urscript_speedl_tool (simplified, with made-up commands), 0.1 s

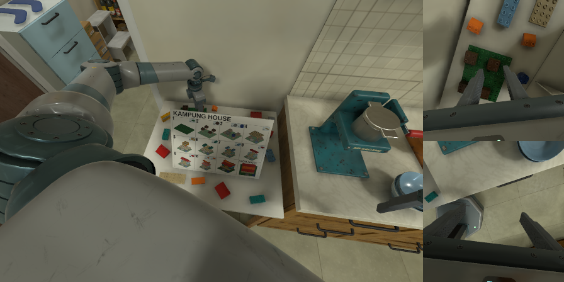R 515 489 50, 0 100 0, 83 0 -56, 128. L -70 725 642, 4 100 2, 41 0 -91, 46. Base. Head 34 58. Camera 800, 0 85 52, 100 0 0

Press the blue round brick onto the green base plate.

right: speedl(in_tool([0.000, 0.000, 0.000, 0.00, 0.00, 0.00]), a=5)
right: rq_move(0)
left: speedl(in_tool([-0.021, 0.084, -0.003, 0.02, -0.01, 1.41]), a=5)
left: rq_move(164)
set_base([0.000, 0.000, 0.00])
set_head([0.00, 0.00])
